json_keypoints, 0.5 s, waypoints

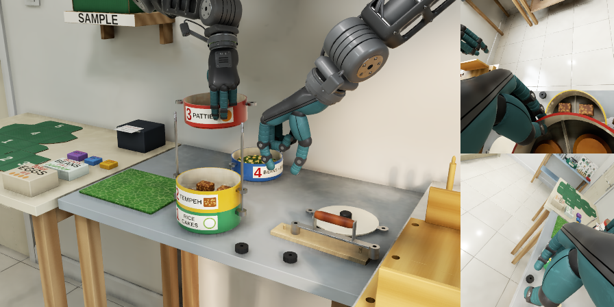R -99 -261 1001, 0 0 -100, 0 100 0, 16, tips 15 25 124, 15 69 126, 6 43 74, -10 41 66. L 88 -14 1015, 22 11 -97, 78 57 24, 0, tips 16 -39 124, 23 -51 125, 6 -51 125, -10 -43 56. Base. Camera -814 -603 1294, 80 50 -33, 53 -85 0
{"right": {"points": [-98.8, -261.0, 1121.0, -98.6, -279.6, 1001.0, -98.8, -243.2, 1000.9], "thumb": [14.9, 24.9, 124.0], "index": [14.9, 69.4, 125.7], "middle": [6.1, 43.1, 74.1], "ring": [-10.2, 40.6, 66.0]}, "left": {"points": [61.8, -26.9, 1131.3, 95.8, -7.8, 1017.4, 80.2, -19.3, 1012.5], "thumb": [15.8, -39.2, 123.6], "index": [23.3, -51.4, 124.6], "middle": [5.8, -50.7, 124.5], "ring": [-10.1, -43.4, 55.6]}, "base": [0.0, 0.0, 0.000]}

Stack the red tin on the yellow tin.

{"right": {"points": [-98.9, -261.0, 1121.0, -98.7, -279.4, 1001.1, -98.9, -243.3, 1001.0], "thumb": [14.8, 25.0, 124.0], "index": [14.7, 68.9, 125.7], "middle": [5.7, 43.2, 74.3], "ring": [-10.2, 40.6, 66.1]}, "left": {"points": [-6.4, -38.1, 1136.1, 32.3, -26.0, 1022.7, 14.5, -33.5, 1017.6], "thumb": [20.7, -76.0, 102.6], "index": [19.3, -36.3, 116.6], "middle": [3.8, -32.8, 112.5]}, "base": [0.0, -0.1, 0.000]}
